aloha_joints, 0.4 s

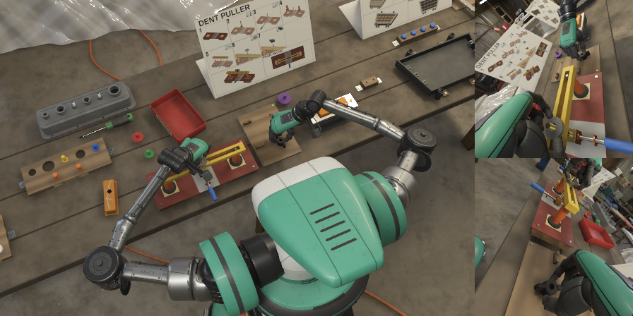R joints 55 61 -61 105 94 -59 -40, 456 -177 28, -1 -1 -100, 29 96 -1, 14, tips 15 27 125, 15 67 126, 6 43 74, -10 40 66, -22 39 60. L joints 76 64 -74 121 79 -55 3, 448 120 116, 5 -1 -100, -59 80 -3, 21, tips 18 -22 107, 17 -71 109, 6 -45 63, -10 -43 56, -22 -42 51. Torso joints 292. Base. Camera -242 297 1519, 42 -18 -89, -41 -91 0
[1.319, 1.110, -1.286, 2.115, 1.374, -0.958, 0.055, 0.22, 0.018, -0.022, 0.107, 0.017, -0.071, 0.109, 0.006, -0.045, 0.063, -0.010, -0.043, 0.056, -0.022, -0.042, 0.051, 0.964, 1.064, -1.059, 1.825, 1.642, -1.038, -0.705, 0.14, 0.015, 0.027, 0.125, 0.015, 0.067, 0.126, 0.006, 0.043, 0.074, -0.010, 0.040, 0.066, -0.022, 0.039, 0.060, 0.292, 0.000, 0.000, 0.000]

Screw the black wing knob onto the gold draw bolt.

[1.319, 1.110, -1.286, 2.116, 1.374, -0.958, 0.056, 0.32, 0.015, -0.016, 0.107, 0.016, -0.078, 0.108, 0.006, -0.044, 0.069, -0.010, -0.041, 0.061, -0.022, -0.040, 0.055, 0.964, 1.064, -1.059, 1.825, 1.642, -1.037, -0.705, 0.00, 0.016, 0.038, 0.122, 0.017, 0.055, 0.123, 0.006, 0.043, 0.072, -0.010, 0.040, 0.064, -0.021, 0.039, 0.058, 0.292, 0.000, 0.000, 0.000]
